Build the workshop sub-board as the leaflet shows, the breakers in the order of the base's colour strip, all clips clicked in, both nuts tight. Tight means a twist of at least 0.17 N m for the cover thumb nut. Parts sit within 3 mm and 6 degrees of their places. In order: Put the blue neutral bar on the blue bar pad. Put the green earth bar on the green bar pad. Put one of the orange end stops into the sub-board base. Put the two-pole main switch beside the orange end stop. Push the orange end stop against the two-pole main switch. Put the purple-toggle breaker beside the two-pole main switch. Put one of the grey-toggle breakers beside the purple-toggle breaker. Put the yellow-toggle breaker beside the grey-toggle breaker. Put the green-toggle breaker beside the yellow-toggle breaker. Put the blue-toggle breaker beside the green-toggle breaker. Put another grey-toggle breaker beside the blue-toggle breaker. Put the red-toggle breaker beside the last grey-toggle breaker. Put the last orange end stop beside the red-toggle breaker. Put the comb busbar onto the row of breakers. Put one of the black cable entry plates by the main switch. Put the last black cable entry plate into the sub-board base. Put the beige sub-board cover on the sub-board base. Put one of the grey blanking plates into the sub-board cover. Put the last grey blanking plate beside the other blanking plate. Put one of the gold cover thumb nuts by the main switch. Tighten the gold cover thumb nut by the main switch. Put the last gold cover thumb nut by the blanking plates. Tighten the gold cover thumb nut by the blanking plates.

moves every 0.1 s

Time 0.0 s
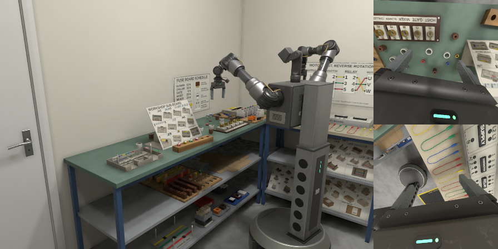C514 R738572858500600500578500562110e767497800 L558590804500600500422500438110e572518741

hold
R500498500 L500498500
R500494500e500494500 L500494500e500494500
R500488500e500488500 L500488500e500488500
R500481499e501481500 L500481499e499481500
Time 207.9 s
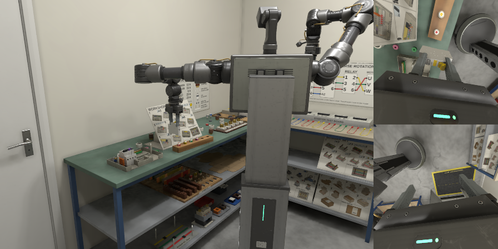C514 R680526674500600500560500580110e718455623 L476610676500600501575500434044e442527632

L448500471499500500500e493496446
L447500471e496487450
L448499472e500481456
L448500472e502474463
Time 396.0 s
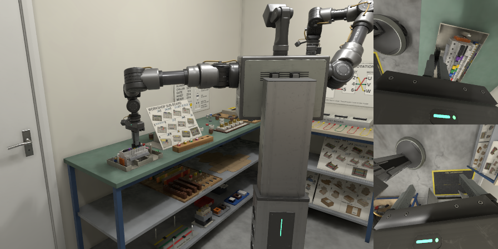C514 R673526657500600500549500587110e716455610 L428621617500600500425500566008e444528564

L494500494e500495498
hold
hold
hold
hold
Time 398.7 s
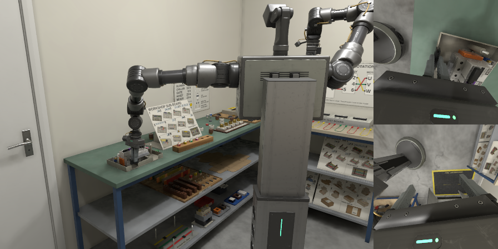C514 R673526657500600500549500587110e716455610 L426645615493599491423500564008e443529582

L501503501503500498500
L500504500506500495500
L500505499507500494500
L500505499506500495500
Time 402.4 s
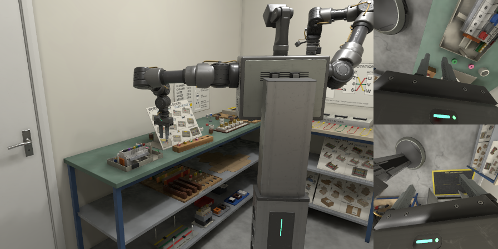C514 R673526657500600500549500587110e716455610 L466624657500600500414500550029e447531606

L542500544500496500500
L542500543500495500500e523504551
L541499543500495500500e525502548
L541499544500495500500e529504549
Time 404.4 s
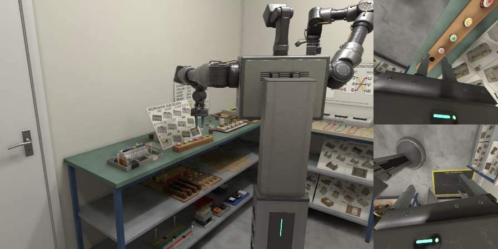C514 R673526657500600500550500587110e716455611 L519624713500600500405500531029e494532663

B513500494
B520500491
B526500487
B533499484
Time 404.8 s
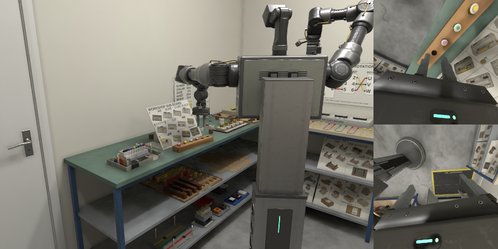C514 R675526661500600500551500586110e718455615 L522624720501600501406500533029e497532672

B539499481
B545499480
L501500501 B550499478
B554499475
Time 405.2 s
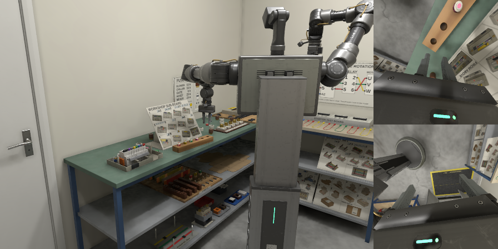C514 R683526675500600500556500583110e723455626 L535624744500600501408500539029e505532696

B559498473
L501500501 B563498471
B566498470
R502500500 B569498470
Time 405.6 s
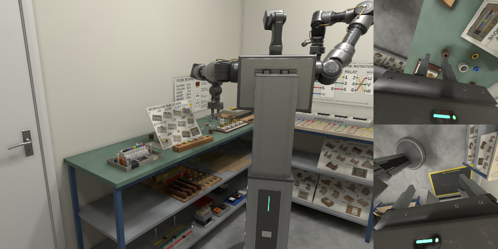C514 R696526694500600500563500578110e731455641 L554624775501600500411500546029e520532729

B571498468
B574498466
B573498466
B574497466
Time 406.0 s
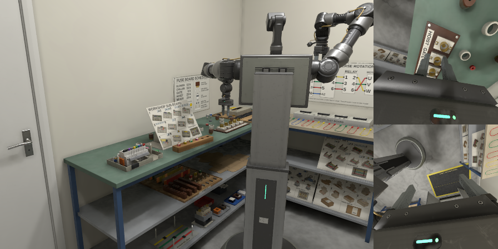C514 R712526714500600500570500571110e742455658 L578624808501600500416500555029e541532766

L501500500 B574497466
B572498468
B570498470
B569498469
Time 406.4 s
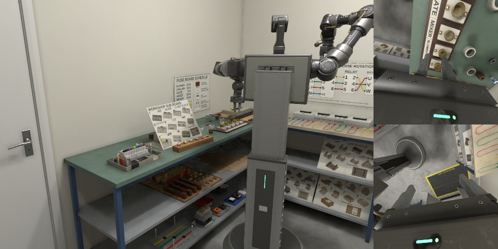C514 R730526733500600500577500564110e755455674 L606624839500600500422500562029e565532801

B566498470
B562498472
B557498474
B553498476
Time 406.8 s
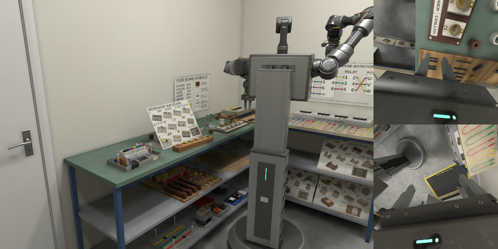C514 R747526747500600499582501557110e767455686 L633625864500600500428500569029e588532829

B548499479
B542499482
L498499499 B536499484
B531499486
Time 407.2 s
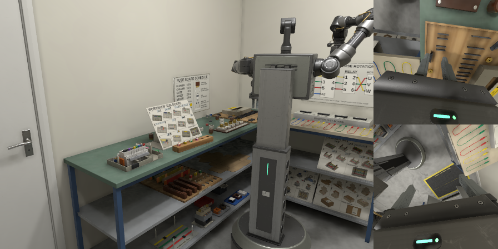C514 R760526757500600499585501553110e776455695 L652625880500600500432500573029e606532847

B524499490
B517500494
B510500496
hold
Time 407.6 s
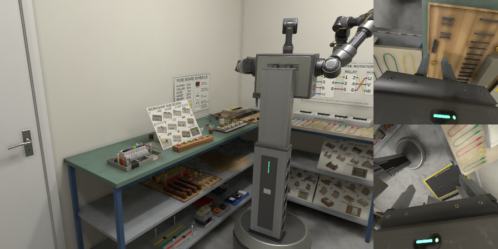C514 R766526761500600500586501551110e780455699 L660624886500600500433500574029e612532854

hold
R498499498
hold
hold
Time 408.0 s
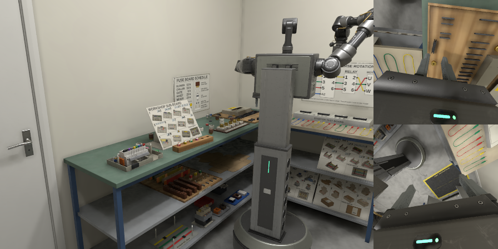C514 R765526760500600500586500551110e780455699 L660624885501600500433500574029e613532855

hold
hold
L499500500
hold
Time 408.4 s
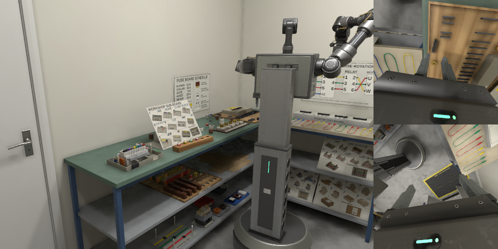C514 R765526760500600500586500551110e780455698 L660624886501600500433500575029e613532855

hold
hold
L502506500
L504514500
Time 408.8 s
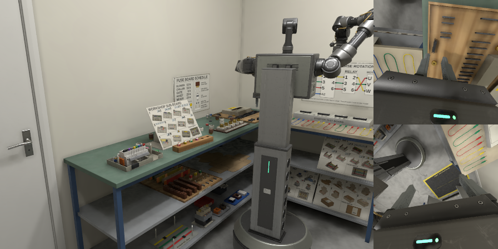C514 R765526760500600500586500551110e780455698 L660625886501600500433500574029e613533855

L504527499
L503535500500501501500
L502539500
L502534500
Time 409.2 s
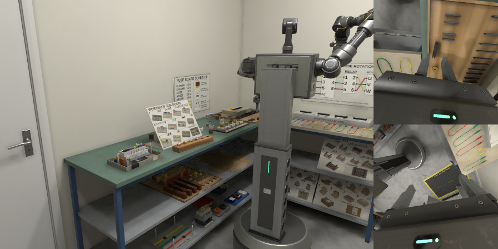C514 R765526760500600500586500551110e780455698 L662637886500600500434500575029e618541853

L500525499
L500515500
L500507500
hold
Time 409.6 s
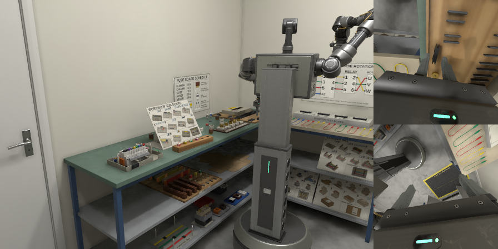C514 R765526760500600500586500551110e780455698 L662645886500600500434500575029e621546852

hold
hold
hold
L500505500
L500511499
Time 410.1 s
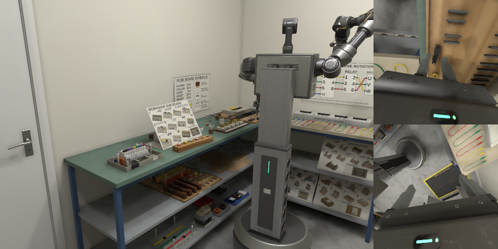C514 R765526760500600500586500551110e780455698 L662646886500600500434500575029e621546852

L500515499
L500512500
L500507500
hold
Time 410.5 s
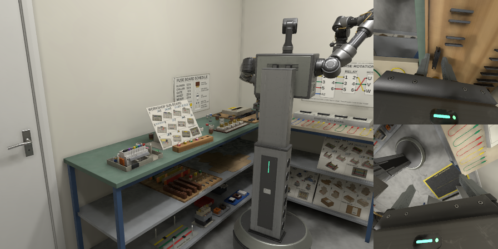C514 R765526760500600500586500551110e780455698 L662650886500600500434500575029e623549851

L500500500
L500500500500500500470
hold
hold
